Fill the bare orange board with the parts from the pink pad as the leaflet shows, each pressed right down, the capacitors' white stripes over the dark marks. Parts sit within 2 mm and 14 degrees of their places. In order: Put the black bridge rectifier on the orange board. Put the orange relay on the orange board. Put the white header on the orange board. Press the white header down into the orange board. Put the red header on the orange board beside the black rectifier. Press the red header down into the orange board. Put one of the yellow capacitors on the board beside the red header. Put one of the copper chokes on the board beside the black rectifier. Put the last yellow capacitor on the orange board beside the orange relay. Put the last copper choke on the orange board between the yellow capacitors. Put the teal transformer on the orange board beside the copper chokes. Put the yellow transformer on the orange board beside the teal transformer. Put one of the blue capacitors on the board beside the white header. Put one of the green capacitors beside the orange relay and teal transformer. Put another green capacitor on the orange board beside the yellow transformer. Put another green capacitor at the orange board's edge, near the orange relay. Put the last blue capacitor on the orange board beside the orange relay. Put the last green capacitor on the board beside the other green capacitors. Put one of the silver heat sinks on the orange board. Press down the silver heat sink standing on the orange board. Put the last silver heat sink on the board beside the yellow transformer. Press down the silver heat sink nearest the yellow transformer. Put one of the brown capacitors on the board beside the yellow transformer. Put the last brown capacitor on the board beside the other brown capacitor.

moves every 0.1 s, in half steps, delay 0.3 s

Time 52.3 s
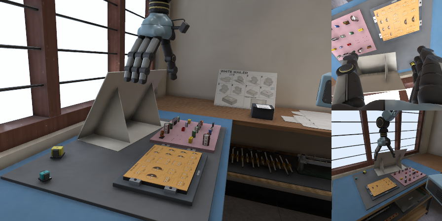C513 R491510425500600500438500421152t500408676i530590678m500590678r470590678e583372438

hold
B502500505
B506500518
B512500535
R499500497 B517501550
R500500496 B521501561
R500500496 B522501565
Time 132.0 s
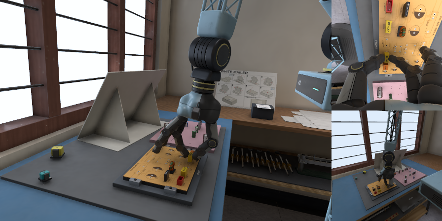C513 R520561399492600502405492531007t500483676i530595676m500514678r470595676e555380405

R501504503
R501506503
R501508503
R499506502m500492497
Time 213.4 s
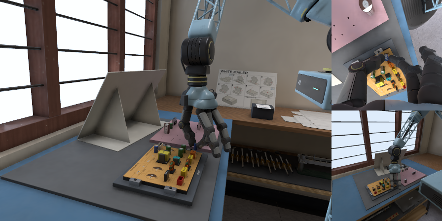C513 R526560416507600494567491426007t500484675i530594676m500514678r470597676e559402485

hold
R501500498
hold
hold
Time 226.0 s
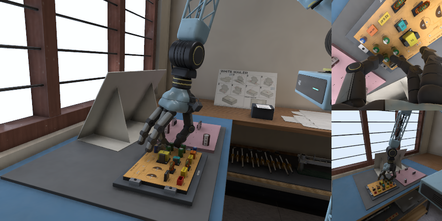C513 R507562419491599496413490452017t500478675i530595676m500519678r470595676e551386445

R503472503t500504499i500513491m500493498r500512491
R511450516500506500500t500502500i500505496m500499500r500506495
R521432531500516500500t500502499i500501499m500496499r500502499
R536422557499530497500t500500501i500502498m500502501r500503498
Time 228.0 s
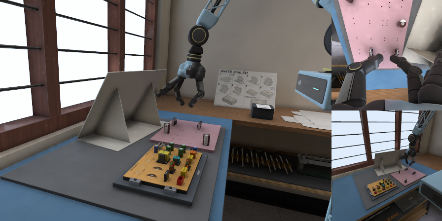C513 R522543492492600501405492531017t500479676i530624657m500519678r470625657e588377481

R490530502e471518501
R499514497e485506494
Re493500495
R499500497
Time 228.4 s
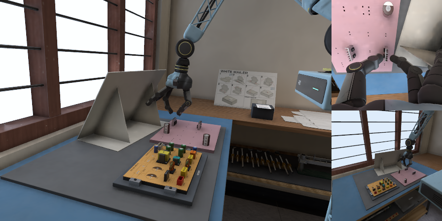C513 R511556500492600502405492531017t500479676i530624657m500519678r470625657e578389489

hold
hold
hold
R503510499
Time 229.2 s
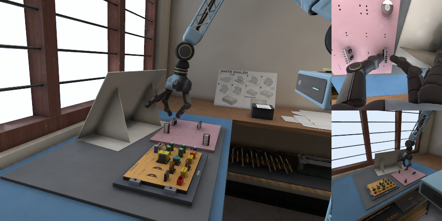C513 R511558499491600502405491531017t500479676i530624657m500519678r470625657e576390488

R500510500t500502500m500499500
R500504500t500506500m500495500
R500502500
Rm500495500
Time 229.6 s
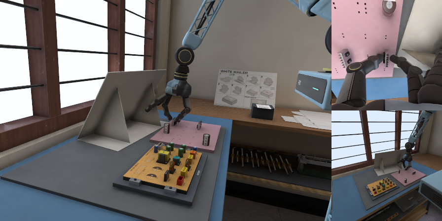C513 R511563499491600502405491531017t500479676i530624657m500519678r470625657e573392489

Rt500503499i500499501m500496499r500499501
Rt500506497i500495504m500491496r500496503
Rt500509496i500493506m500487494r500492507
R500496500i500492506m500488495r500492506
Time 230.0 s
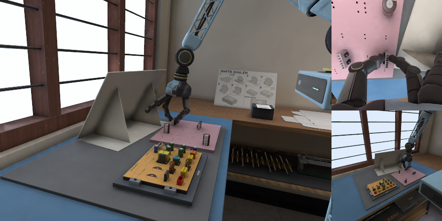C513 R511564499491600502405491531008t500483676i530624657m500515678r470625657e572393489

R500490500t500509496i500492506m500487495r500492506
R500478500i500492506r500492506
R500468500i500492505r500492505
R502450501t500509497i500492505r500492505
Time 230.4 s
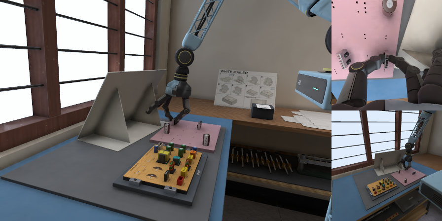C513 R511564499491600502405491531005t500485675i530618662m500513677r470618662e572393489

R505436498i500492505r500492505
R521438492i500492505r500492505
R538452482i500492504r500492504e547460483
R557472468i500491504e540462478
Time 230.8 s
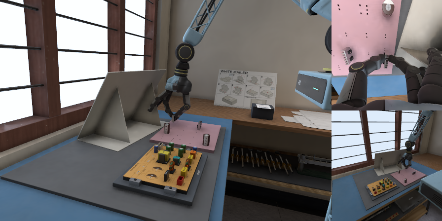C513 R511557499491600502405491530004t500485675i530608669m500513677r470608670e576389488

R567486455e531464470
R563496436i500496502r500496502e514468458
R548500418e498472449
R521500400e479478443
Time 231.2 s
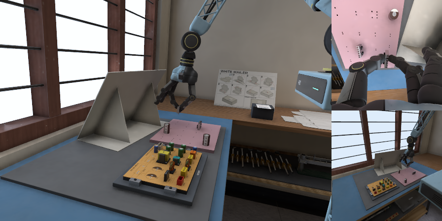C513 R518547496491600503405491530004t500485675i530598674m500513677r470599675e585380483

R500500389e465484435
R479500386
R468500388
R460500391
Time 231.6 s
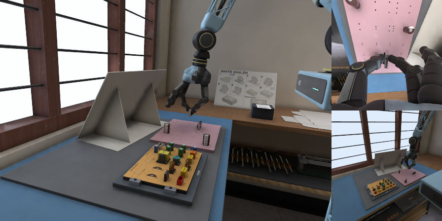C513 R528547480491600503405490531004t500485676i530595676m500513677r470595676e585374473

R454500389
R449500386
R445498380e457508433
R445500376e457512433
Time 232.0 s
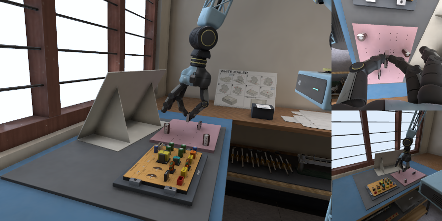C513 R523547458491600503405491531004t500485676i530595676m500513677r470595677e576372458

R443500375e458514432
R442500372e458516432
R438498375
R432500379
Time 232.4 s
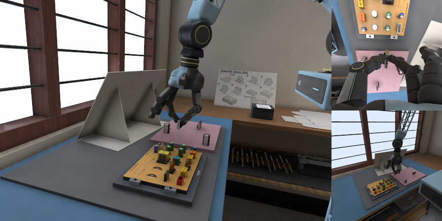C513 R512546434492600503405491531004t500485676i530595676m500513677r470595677e567373443

R428504379
R429510382
R440522398
R450532419e452546455
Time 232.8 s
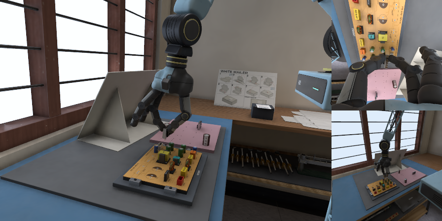C513 R500547408492600503405491531004t500485676i530595676m500513677r470595677e558377429

R464540447e459542469
R477538468
R492530483
R498518495
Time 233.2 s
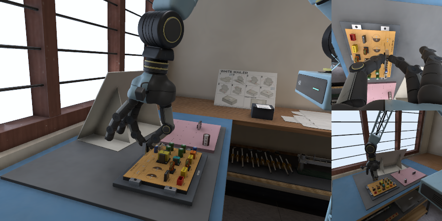C513 R487551387492600503405492531004t500485676i530595676m500513677r470595677e548385418

hold
hold
hold
hold
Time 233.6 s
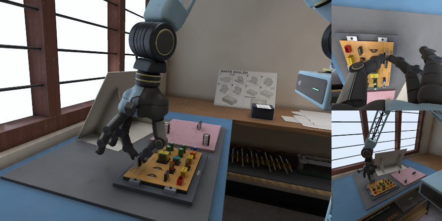C513 R484557382492600503405491531004t500485676i530595676m500513677r470595677e543391414

R497502501500494496500
R495504502498490490500
R495506502500492491500
hold
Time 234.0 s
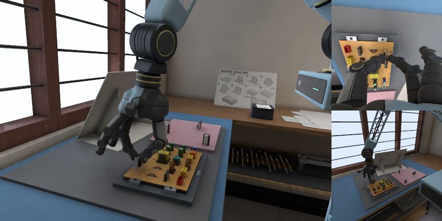C513 R484557383491600503405491531004t500485676i530595676m500513677r470595677e543391414

hold
hold
hold
R501500503
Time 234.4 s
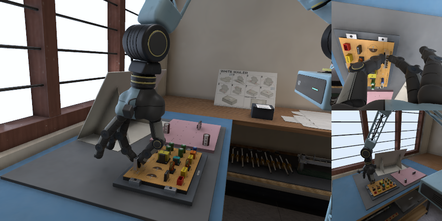C513 R483558383496600502403496526004t500485676i530595676m500513677r470595677e541394418

hold
hold
R500500500
R500502500
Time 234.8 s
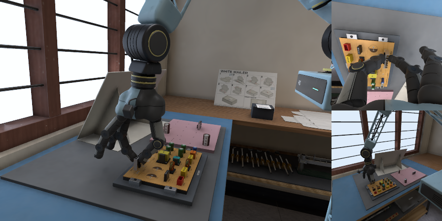C513 R483558383496600502404496526004t500485676i530595676m500513677r470595677e541393418

R499504502
R501504503
R501506503
R502508501
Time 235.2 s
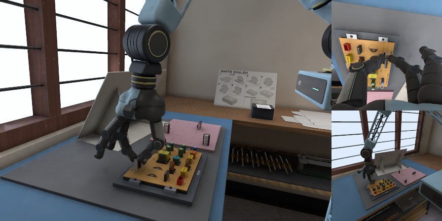C513 R483559383496600502404496526004t500485676i530595676m500513677r470595677e541394418

hold
hold
hold
R500500500
R500492500
